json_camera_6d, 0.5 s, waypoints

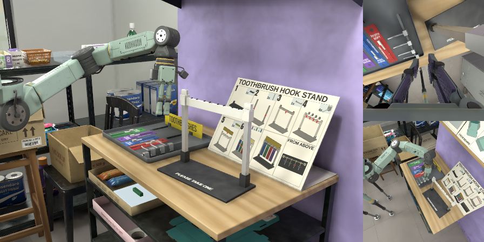R -69 -40 1239, -8 99 10, 33 13 -93, 22. Base. Camera 1350, 0 -96 -29
{"arm": {"position": [-0.069, -0.040, 1.239], "rotation": [0.940, 0.041, 0.339, 0.332, 0.125, -0.935], "gripper": 0.022}, "base": [0.000, 0.000, 0.000]}

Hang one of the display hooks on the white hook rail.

{"arm": {"position": [-0.088, 0.061, 1.296], "rotation": [0.728, 0.279, 0.627, 0.595, 0.198, -0.779], "gripper": 0.022}, "base": [0.000, 0.000, 0.000]}
